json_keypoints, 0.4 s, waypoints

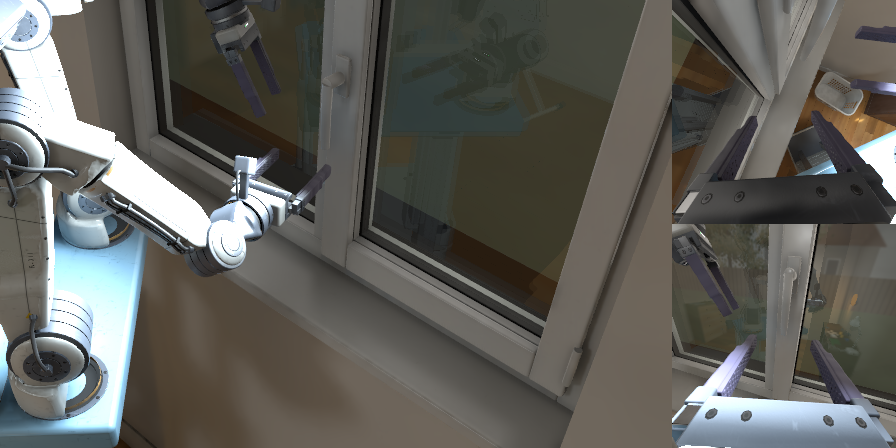R 635 44 1472, 50 86 -4, 86 -50 0, 80. L 588 208 1495, 39 -19 -90, -31 -95 7, 80. Camera 566 -987 2186, 10 77 -63, 99 -9 5
{"right": {"points": [574.1, -59.9, 1476.2, 591.5, 68.8, 1471.9, 677.6, 18.5, 1471.7]}, "left": {"points": [541.3, 231.6, 1602.7, 572.6, 161.0, 1498.1, 603.5, 255.8, 1491.1]}}

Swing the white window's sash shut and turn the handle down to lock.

{"done": true}
